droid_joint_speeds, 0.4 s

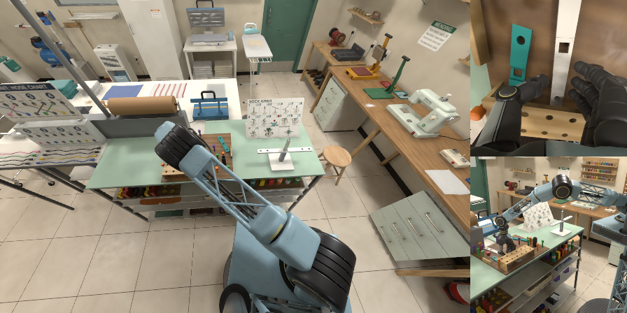R joints -64 71 -23 61 29 53 107, 580 685 941, -1 0 -100, 36 -93 0, 41, tips 0 -11 175, 30 53 178, 0 53 178, -30 53 179. Torso joints 706. Base. Camera 12 216 1847, 58 10 -81, 16 -99 0

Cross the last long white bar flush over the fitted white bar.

[-0.02, 0.04, -0.04, 0.01, 0.08, -0.05, -0.02, 0.74, 0.000, 0.000, 0.000, 0.000, 0.000, 0.000, 0.000, 0.000, 0.000, 0.000, 0.000, 0.000, 0.000, 0.000, 0.000, 0.000]
